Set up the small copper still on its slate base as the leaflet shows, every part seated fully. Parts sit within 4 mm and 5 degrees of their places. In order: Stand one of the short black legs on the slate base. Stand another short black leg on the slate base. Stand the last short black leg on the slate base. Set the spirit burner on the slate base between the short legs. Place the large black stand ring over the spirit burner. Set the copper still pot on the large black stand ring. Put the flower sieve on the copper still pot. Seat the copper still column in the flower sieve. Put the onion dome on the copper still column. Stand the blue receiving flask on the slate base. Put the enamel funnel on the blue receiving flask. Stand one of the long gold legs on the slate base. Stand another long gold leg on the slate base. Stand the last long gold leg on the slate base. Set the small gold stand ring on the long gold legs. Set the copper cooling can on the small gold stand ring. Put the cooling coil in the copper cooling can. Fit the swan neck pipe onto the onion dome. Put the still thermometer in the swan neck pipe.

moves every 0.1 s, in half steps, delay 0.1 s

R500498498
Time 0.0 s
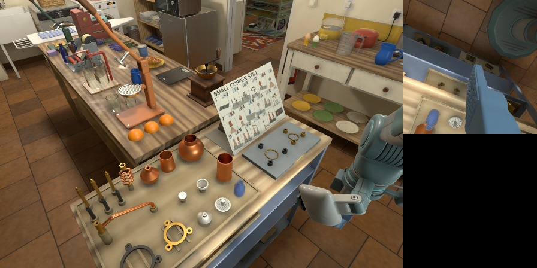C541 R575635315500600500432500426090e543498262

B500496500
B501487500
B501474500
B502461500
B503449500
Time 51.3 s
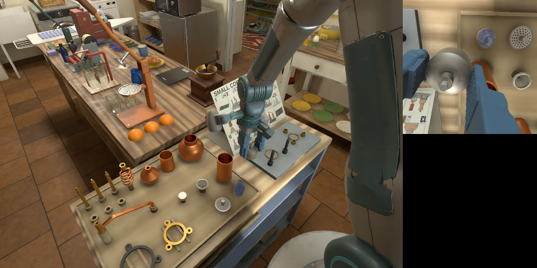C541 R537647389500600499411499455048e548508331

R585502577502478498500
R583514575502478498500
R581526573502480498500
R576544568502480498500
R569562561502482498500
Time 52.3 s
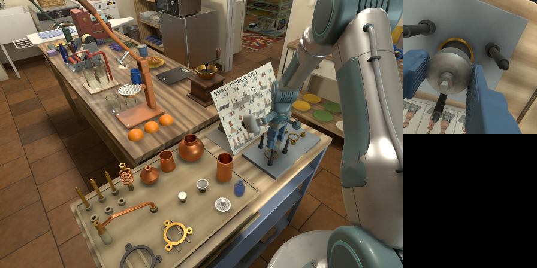C541 R567676416500600499426499432048e563534358

R500538496
R500518496
hold
hold
hold
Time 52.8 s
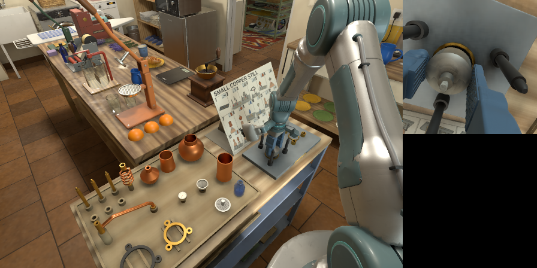C541 R567680416500600499426500433048e563538360

hold
hold
R498496496
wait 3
R502504498
R502510498
R502516496
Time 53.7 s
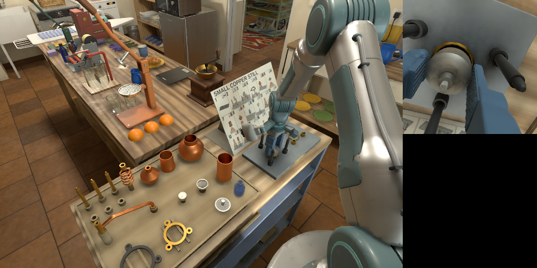C541 R567681416500600499426500433048e563539361

R500514498502500500500
R500508498
hold
hold
R500500496500500500516
hold
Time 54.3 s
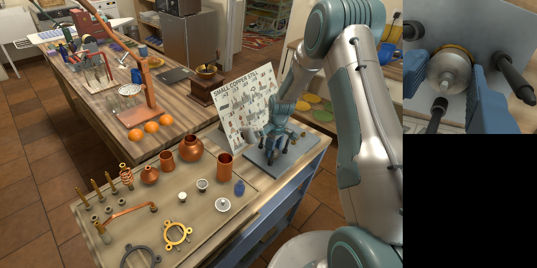C541 R567683416501600500426501433048e563540361

hold
hold
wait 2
R500496496
R498494496
R497480494
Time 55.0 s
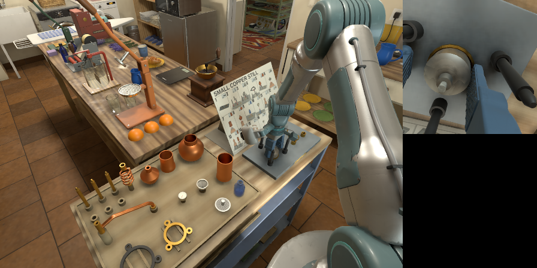C541 R567683416501600500426500433064e563540361

R498462496
R500436496
R500414496
R490402485500496500500
R476410463498488500500
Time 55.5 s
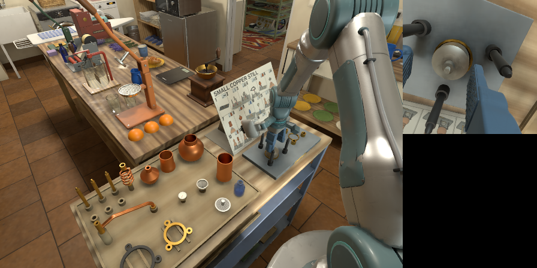C541 R566669415501600501426501433064e562528354

R457430438498480500500
R441450420498474500500
R429466409498470500474
R425478406498468502500
R425488406498468502500
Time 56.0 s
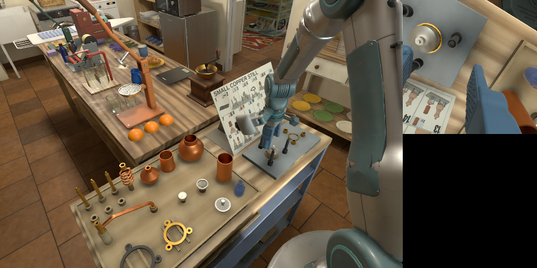C541 R553655398501600500442500419064e554514339

R423494408498468502500
R419498411498468500500
R416500413496468500500
R414504413496468502500
R412506415496466502500
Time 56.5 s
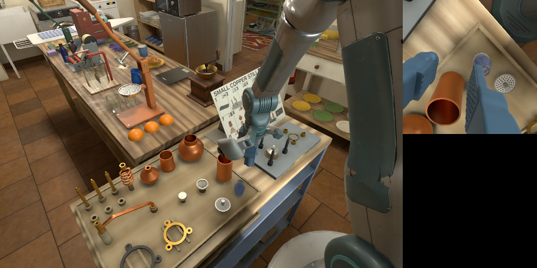C541 R532655376501600499467499406038e543507329

R412508417498466502500
R409508422498466502500
R407512424498468502500
R405514426496468500500
R403516428496468500500
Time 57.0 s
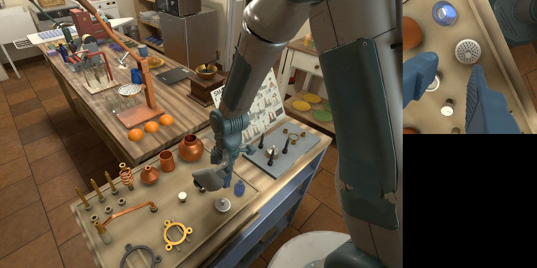C541 R510657356501600498496498400038e528507322

R402516431498468502500
R402518433498468502500
R400520435498466502500
R398522439496466502500
R397524443496468502500
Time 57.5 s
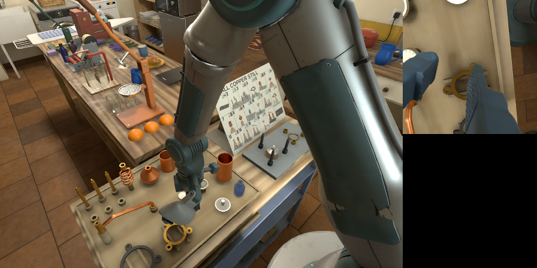C541 R485662340502600497525497403038e511512314

R397524445498468502500
R395526447498470502500
R396530449498470502500
R396534453498470502500
R405534458498472500500
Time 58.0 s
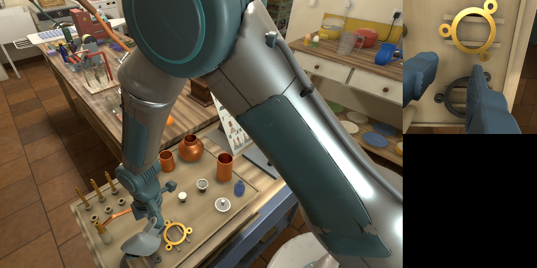C541 R458669326503600497550496414038e493521306

R418534467498476502500
R439532477498482502500
R462530486498488502500
R481522492
hold
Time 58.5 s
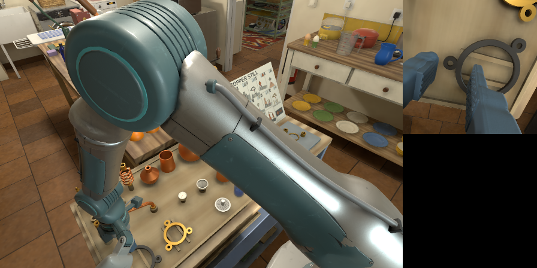C541 R442678320504600496564494423038e483531304

hold
hold
hold
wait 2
R504498504
hold
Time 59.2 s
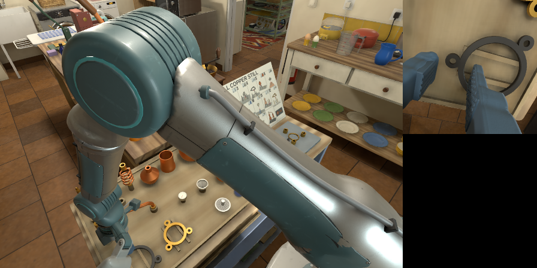C541 R441678320504600496564495423038e483531304

hold
hold
R504510500
R504524500
R504536500
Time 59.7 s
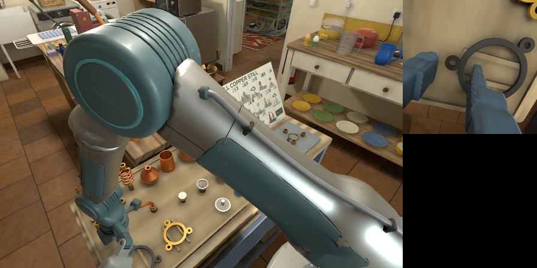C541 R442681320504600496564495423038e482533304

R502536500
R502530500
R502522500
R502510502
R500502504
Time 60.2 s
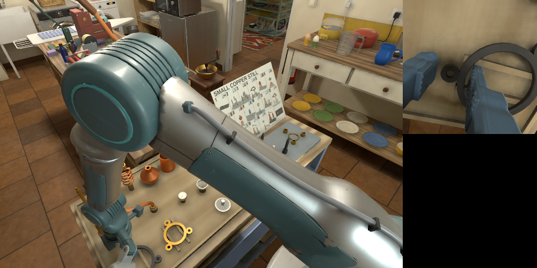C541 R442688320504600496564495423038e479539306

hold
hold
hold
R502496500500500500462
hold
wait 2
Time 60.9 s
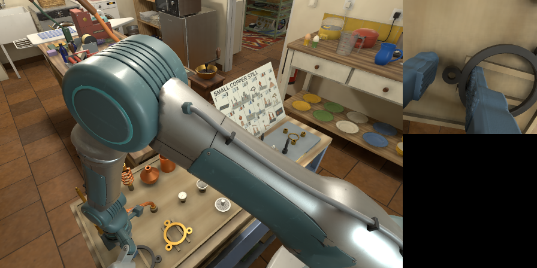C541 R441688321504600496564495423030e479539306

hold
hold
R502492500
R502484500
R504472500
R504464500
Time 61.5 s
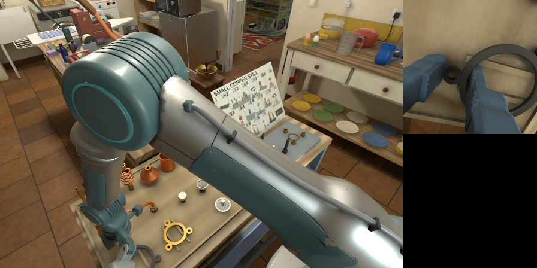C541 R441686320504600496564495423030e480537305

R502460502
R502466500
R504476500
hold
hold
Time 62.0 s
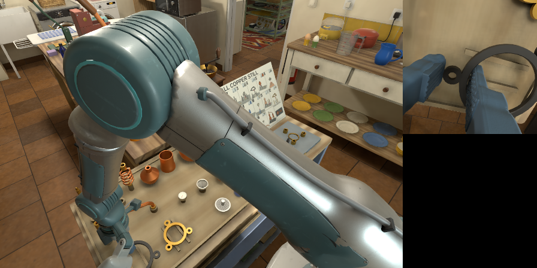C541 R441680320504600496564495423030e483532304

hold
R506478503
R517458506
R540440518
R566436529
R583440539
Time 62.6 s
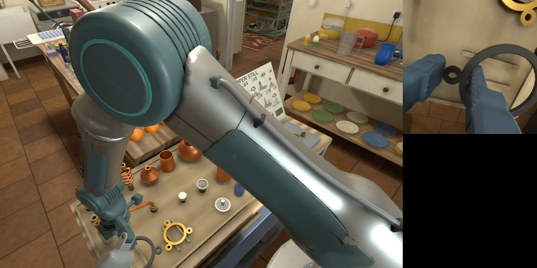C541 R448670324503600496564495423030e491523305

R592448544
R596458549
R597464553
R599470555
R599472557
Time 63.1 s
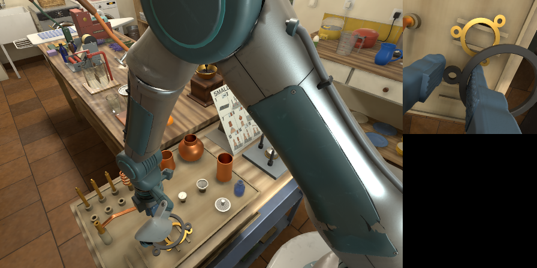C541 R469660335503600496564495423030e508512311

R597474559
R596478562
R594482564
R594484566
R592484568
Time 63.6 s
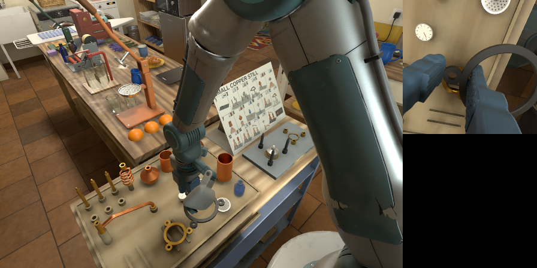C541 R496655352503600496564495423030e523507318

R590486570
R589488572
R587490575
R585492577
R583494577
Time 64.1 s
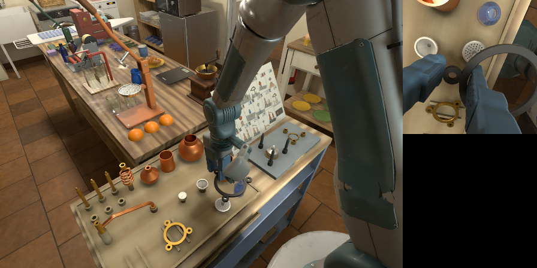C541 R516653369503600495564495423030e536508327

R581496579
R580496582
R578498584
R578500584
R574502586
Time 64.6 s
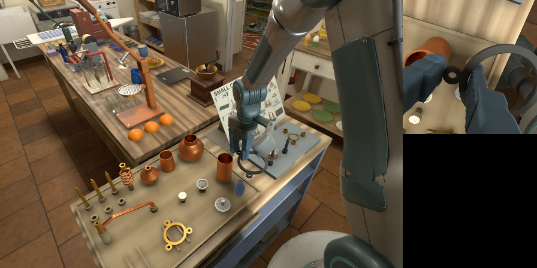C541 R536652389503600495564494423030e547513337

R572506586
R570508589
R568512589
R564516589
R560522586
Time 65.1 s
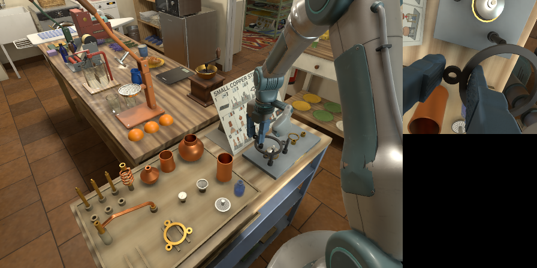C541 R555655412503600495564494423030e556524350

R551528575
R541532558
R524530536
R512524519
R505512506
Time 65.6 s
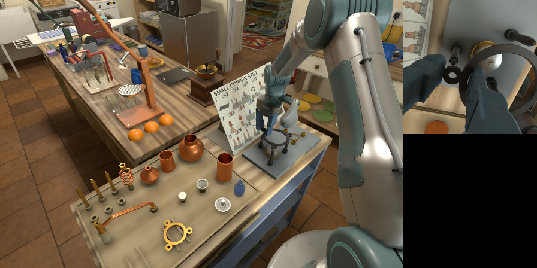C541 R565663427504600495564494423030e561535359

hold
hold
hold
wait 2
R498496496
R497496494
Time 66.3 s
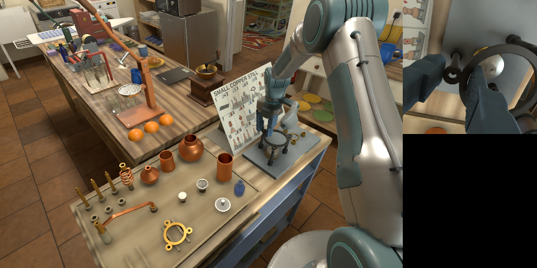C541 R565664428504600496564494423030e561536359

hold
hold
hold
R500502496
R500508496
R500512496
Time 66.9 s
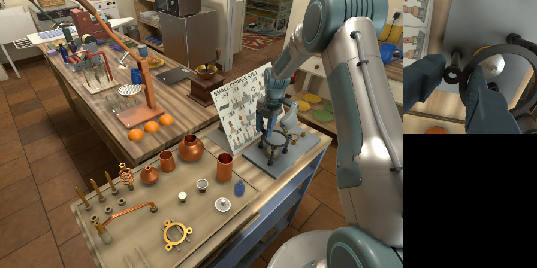C541 R565665428504600496564494423030e561536359

R500512498
R502512498
R502512496
R500506496
R500500496
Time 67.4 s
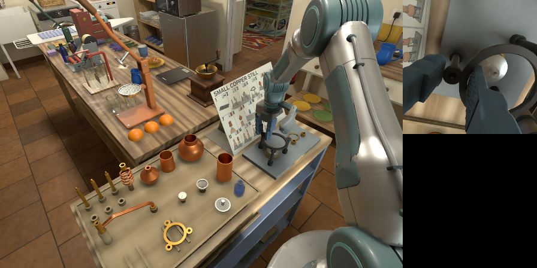C541 R565669428504600496564494423030e561538361

hold
hold
R500500496500500500510
R500500496500500500508
hold
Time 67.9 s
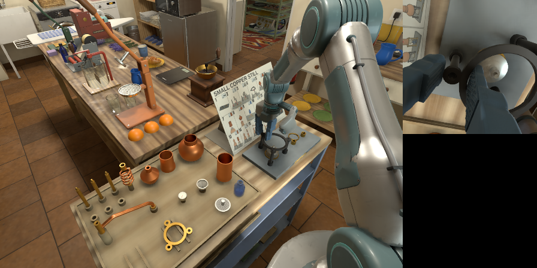C541 R565669427504600496564495423040e561539361

hold
hold
R503492494
R503480494
R504464496
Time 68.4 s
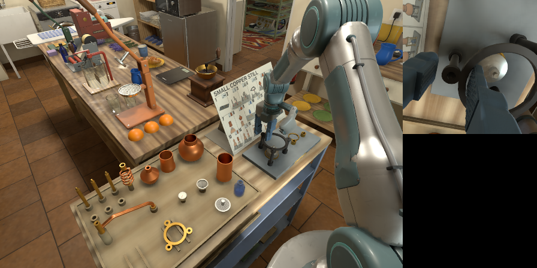C541 R565668427504600496564494423038e561538360

R492448487500504500500
R480438468500508500500
R462438448502516500532
R446448430502522500500
R433460421500528502500
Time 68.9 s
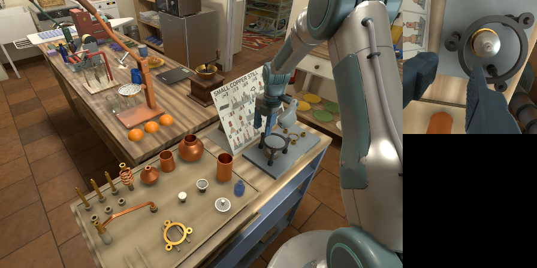C541 R558655418504600497556496417038e557524350

R425470420500532502500
R417476427500536502500
R410480434500536502500
R407486446498538502500
R405490458500538502500
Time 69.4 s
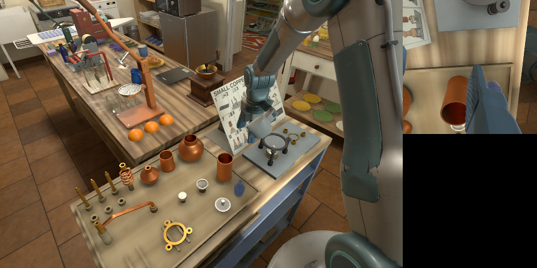C541 R537649401502600498528497404070e547514339

R402492473500538502500
R402496485500536502500
R399500499500538502500
R399502513502538502500
R398504528502536502500
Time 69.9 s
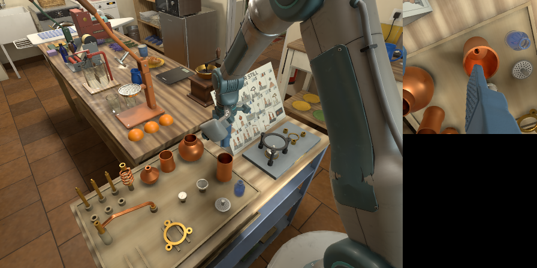C541 R512649399501600498494498400070e534516338

R400508538502536502500
R403512549502534502500
R408516555502532502500
R420520555502528502500
R435522550502522502500
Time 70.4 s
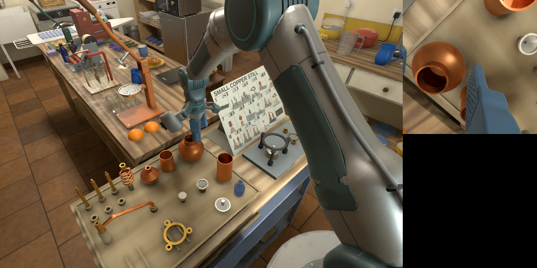C541 R488653412501600499465499406070e522530345

R454522537502516502500
R472522523502510502500
R487516512
R496506502
hold
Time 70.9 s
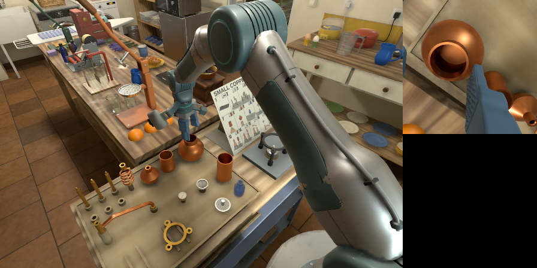C541 R481658418501600499457500410070e517538349

hold
hold
R500512498
R502526496
R502536496
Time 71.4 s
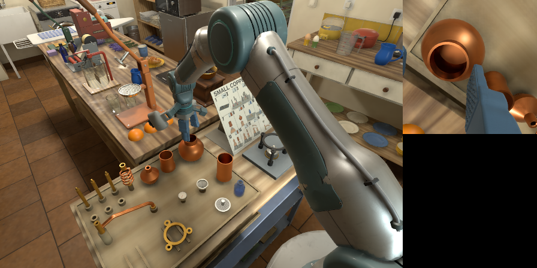C541 R481661418501600500458500409070e517540350

R500536496
R500530498
R500522498
R502508500
R504502500
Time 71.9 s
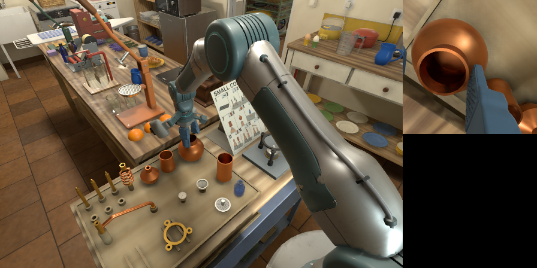C541 R481668418501600499458500409070e516544352

R502496502
hold
hold
R500496498500500500460
R502496496500500500460
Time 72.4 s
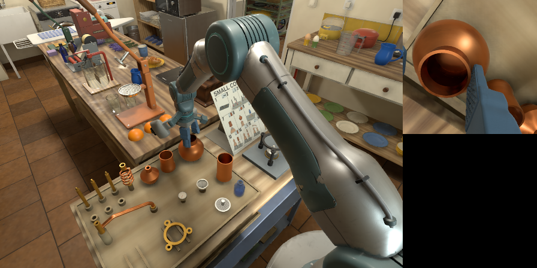C541 R481668419501600500458500409070e516544353

R502498496502500500460
R502498498502500500460
R500496498500500500490
R500488498500500500490
R500478498500500500490
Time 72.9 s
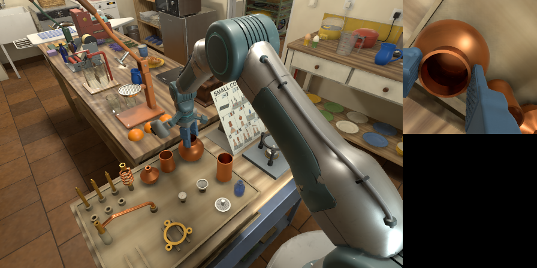C541 R481668419501600499458500409055e516544352

R500464496
R502460496
R500460498502500500500
R500468498
hold
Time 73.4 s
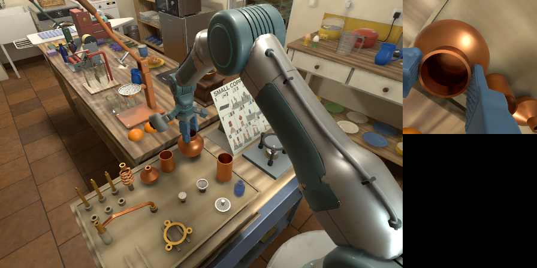C541 R481660419500600500458500409055e517539350

hold
hold
hold
R504474496
R507452493
R521426486502502500500
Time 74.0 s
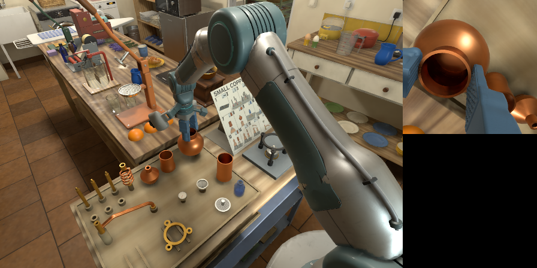C541 R482655419500600500458500409055e518536349

R536416476500506500500
R556416465500508500500
R574426459500508500500
R588440458500510498500
R596452459500512498500
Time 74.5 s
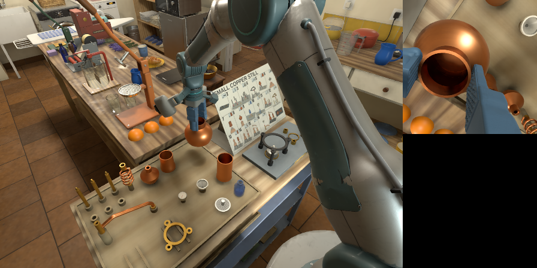C541 R494638412500600501453501412055e529519338

R601464464500512498500
R605472470500512498500
R610482479498512498500
R613490487498514498500
R612496495500514498500
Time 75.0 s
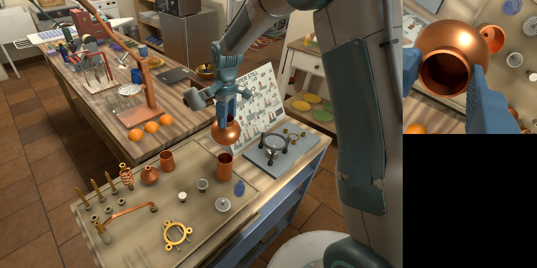C541 R521632405500600500443500418055e543509331

R611500504502512498500
R610506512502512498500
R611512520500512498500
R606520528500512498500
R598524533500512498500
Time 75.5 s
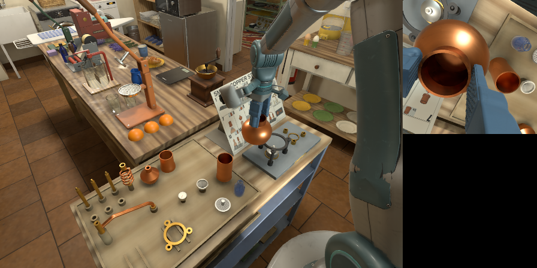C541 R549634408500600500434500425055e556510335

R582528531502510498500
R565528525502508498500
R542528515
R521522510
R508512503
